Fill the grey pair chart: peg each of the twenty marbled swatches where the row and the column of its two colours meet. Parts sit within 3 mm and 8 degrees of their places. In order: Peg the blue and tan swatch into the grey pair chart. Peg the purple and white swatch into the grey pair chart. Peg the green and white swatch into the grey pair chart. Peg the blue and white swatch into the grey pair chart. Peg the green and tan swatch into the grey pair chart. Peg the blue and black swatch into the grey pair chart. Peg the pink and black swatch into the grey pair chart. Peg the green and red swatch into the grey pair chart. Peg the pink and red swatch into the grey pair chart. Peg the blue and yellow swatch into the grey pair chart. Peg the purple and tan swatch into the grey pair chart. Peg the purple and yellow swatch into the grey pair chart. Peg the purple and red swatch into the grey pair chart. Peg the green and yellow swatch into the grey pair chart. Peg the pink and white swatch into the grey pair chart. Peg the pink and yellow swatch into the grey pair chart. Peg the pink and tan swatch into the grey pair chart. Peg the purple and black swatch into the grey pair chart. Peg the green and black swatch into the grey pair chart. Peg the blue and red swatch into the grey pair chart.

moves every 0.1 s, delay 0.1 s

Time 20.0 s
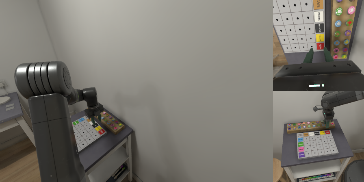C530 R432646401500600499566501575035e437533329

R528522528
R522517522
R515511514
R507504506
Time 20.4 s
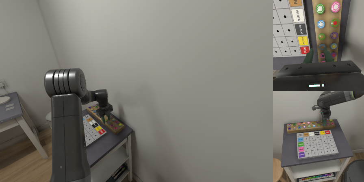C530 R443655412500600499566501575035e441540339

R503500501
hold
hold
R499507499
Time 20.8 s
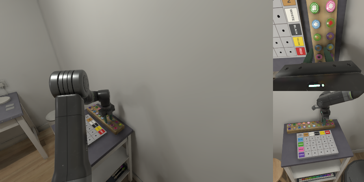C530 R444655413500600500566500575035e441541339

R499514499
R500515498
R500510498
R500505499
